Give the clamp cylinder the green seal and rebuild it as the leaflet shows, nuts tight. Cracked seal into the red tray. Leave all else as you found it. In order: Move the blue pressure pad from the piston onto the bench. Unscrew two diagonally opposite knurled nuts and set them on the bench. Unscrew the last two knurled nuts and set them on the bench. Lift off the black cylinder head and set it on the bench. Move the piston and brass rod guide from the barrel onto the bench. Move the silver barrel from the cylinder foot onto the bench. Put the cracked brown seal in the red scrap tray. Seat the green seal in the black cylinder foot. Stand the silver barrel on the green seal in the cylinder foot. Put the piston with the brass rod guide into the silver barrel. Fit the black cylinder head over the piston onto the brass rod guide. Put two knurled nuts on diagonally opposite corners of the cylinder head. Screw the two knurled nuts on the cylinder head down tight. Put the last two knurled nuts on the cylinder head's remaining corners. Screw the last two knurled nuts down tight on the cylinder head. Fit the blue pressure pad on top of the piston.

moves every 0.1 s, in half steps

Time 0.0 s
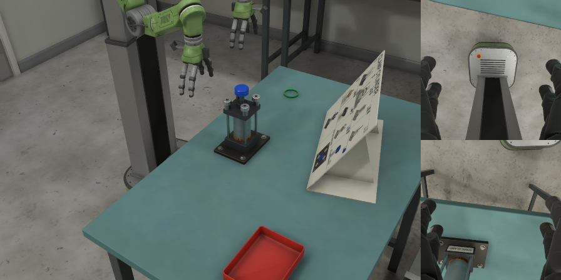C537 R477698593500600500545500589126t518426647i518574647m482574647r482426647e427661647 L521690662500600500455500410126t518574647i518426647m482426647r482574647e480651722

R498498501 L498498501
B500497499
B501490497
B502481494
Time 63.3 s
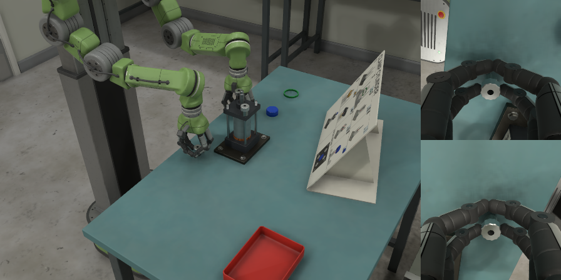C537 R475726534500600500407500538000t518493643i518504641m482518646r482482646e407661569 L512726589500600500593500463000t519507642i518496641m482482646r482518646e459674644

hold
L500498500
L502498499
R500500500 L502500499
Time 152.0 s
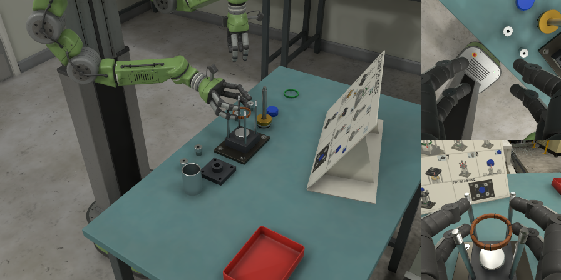C537 R512692547578524443441500419047t519468646i518531647m482534647r482466647e387669580 L513679609500600500515500401052t518534646i518466647m482466646r482534646e454643652

R497410497m500486497
R494416487500500500500r500515497
R482440461504504505500m500485497r500516497
R470468437509506508500
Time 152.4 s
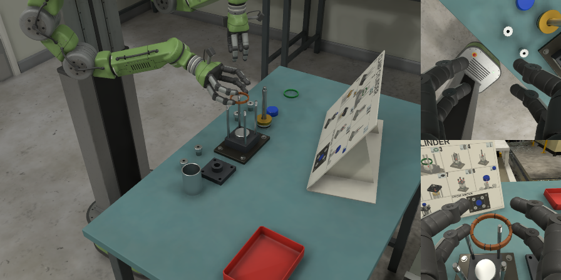C537 R510678542577528442440500420047t519468646i518531647m482534647r482466647e385665579 L513679609500600500515500401052t518534646i518466647m482466646r482534646e454643652

R463486422509508508500m500484497r500517496
R461494416509508508500
R461496416510510510500m500483497
R461496416509510511500r500518496
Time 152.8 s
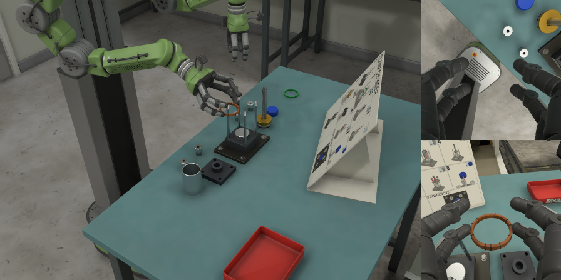C537 R502677524571537441435502424047t519468646i518531647m482534647r482466647e383662580 L513679609500600500515500401052t518534646i518466647m482466646r482534646e454643652

R462498418509508511500m500482496
R462500418510508510500r500518496
R462504418510510510500m500481496r500519496
R461508416509510511500
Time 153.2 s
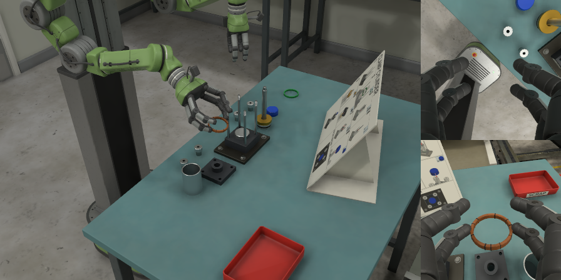C537 R494678506565546440431503428047t519468646i518531647m482534647r482466647e385659580 L513679609500600500515500401052t518534646i518466647m482466646r482534646e454643652

R461514419509510511500
R462520420509510511500m500480496r500520496
R464526424510508510500m500480495
R464532424510508510500m500479495
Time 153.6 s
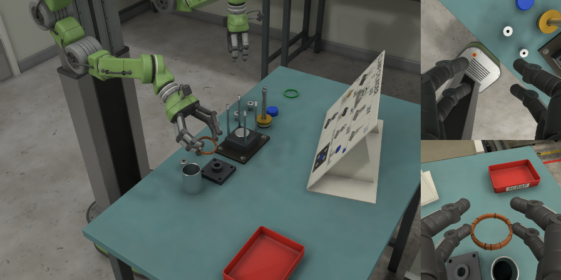C537 R486683488558555440427503432047t519468646i518531647m482534647r482466647e391658576 L513679609500600500515500401052t518534646i518466647m482466646r482534646e454643652

R464538426509510511500r500521495
R465540428509510511500m500478495
R465542428510508510500
R468540428510508510500
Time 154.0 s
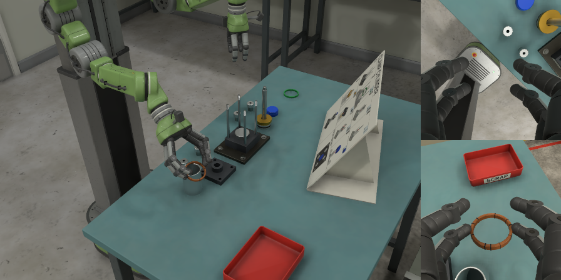C537 R479693472550564441423502437047t519468646i518531647m482534647r482466647e396658568 L513679609500600500515500401052t518534646i518466647m482466646r482534646e454643652

R468538431509508511500m500477494r500522495
R470536437509508511500
R476528450506508508500m500476494
R484518467504506505500r500523494
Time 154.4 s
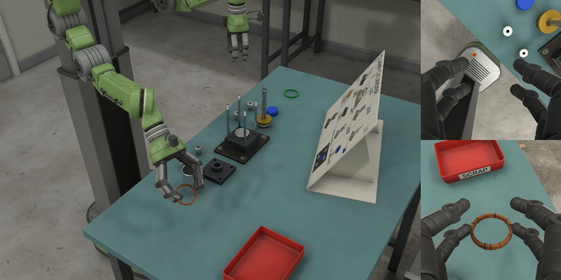C537 R473700460542570443419500441047t519468646i518531647m482534647r482466647e401657559 L513679609500600500515500401052t518534646i518466647m482466646r482534646e454643652

R490508488
R496498498m500475494r500524494
hold
Rm500475493
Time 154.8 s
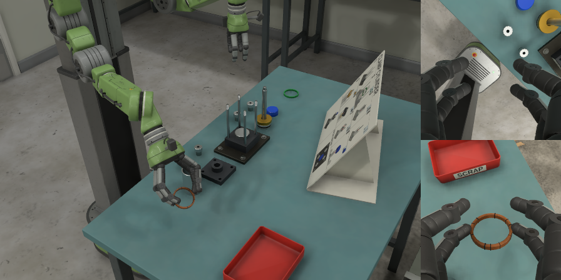C537 R472701459541571443419500442047t519468646i518531647m482534647r482466647e402657558 L513679609500600500515500401052t518534646i518466647m482466646r482534646e454643652

Rr500525494
Rm500474493 B501500500
Rr500525493 B506500500
Rr500526493 B515500500
Rm500473493 B525499500
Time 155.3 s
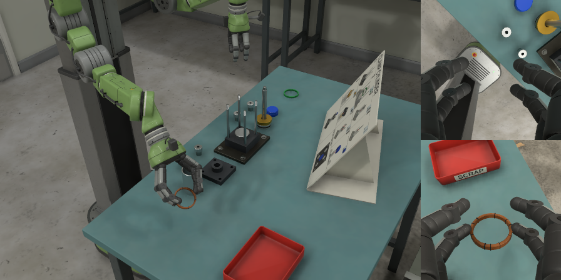C537 R474700458542570442419500442047t519468646i518531647m482534647r482466647e404657556 L514679608500600500515500401052t518534646i518466647m482466646r482534646e457643650

B534499500
Rm500473492r500527493 B541499500
R506506495 B547499499
Rm500472492 B551499499
